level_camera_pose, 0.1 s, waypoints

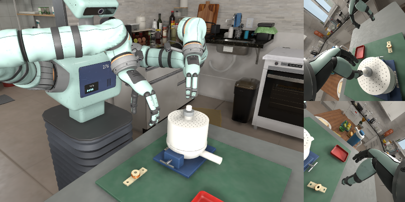R -21 248 486, 0 100 0, 64 0 -77, 64, tips 13 1 105, 20 78 105, 5 77 105. L 115 247 633, 1 100 0, 0 0 100, 23, tips 13 -21 104, 20 -57 105, 5 -57 105. Base. Camera 491, 0 40 92, 100 0 0
R495562372500600500564500423064t500500500i500500500m500500500 L529562408501600500500500600023t500500500i500500500m500500500 B500500500

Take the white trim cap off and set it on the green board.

R495562371500600500564500424063t500501500 L529571408500600500500500600023m500499500
